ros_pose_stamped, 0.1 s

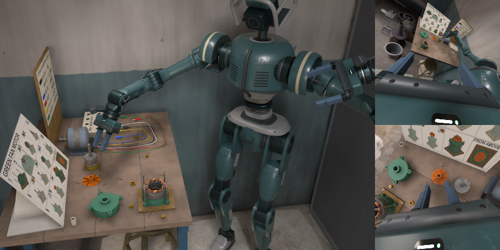R 624 -392 144, 57 -2 -82, -5 -100 -1, 36. L 346 343 506, 39 -81 -43, -72 -56 40, 110. Base. Camera 1396 634 973, -69 -51 -51, -60 80 0
right_pose: {position: {x: 0.6242, y: -0.3921, z: 0.1437}, orientation: {x: 0.955, y: -0.025, z: 0.296, w: 0.003}}
right_gripper: {position: 0.0360}
left_pose: {position: {x: 0.3460, y: 0.3428, z: 0.5057}, orientation: {x: 0.800, y: -0.273, z: 0.376, w: 0.380}}
left_gripper: {position: 0.1100}
base: {forward: 0.0000, left: 0.0000, turn_left: 0.000}

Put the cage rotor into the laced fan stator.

right_pose: {position: {x: 0.6258, y: -0.4365, z: 0.1436}, orientation: {x: 0.950, y: -0.082, z: 0.300, w: 0.022}}
left_pose: {position: {x: 0.3462, y: 0.3429, z: 0.5054}, orientation: {x: 0.800, y: -0.273, z: 0.376, w: 0.380}}
base: {forward: 0.0001, left: 0.0001, turn_left: 0.001}
